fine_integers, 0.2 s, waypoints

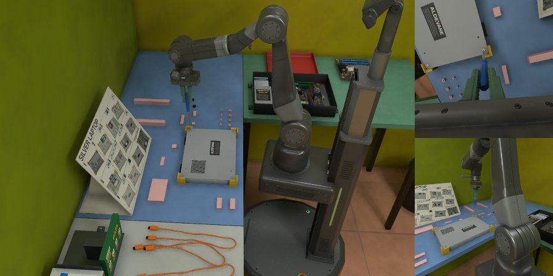R 504 -27 170, -9 12 -99, 100 -1 -10, 13. Base. Camera 95 1314 1151, 18 -74 -65, -97 -24 0
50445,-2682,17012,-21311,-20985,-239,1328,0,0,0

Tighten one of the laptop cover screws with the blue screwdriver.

50356,-2683,16962,-23866,-18033,-74,449,-58,65,-9
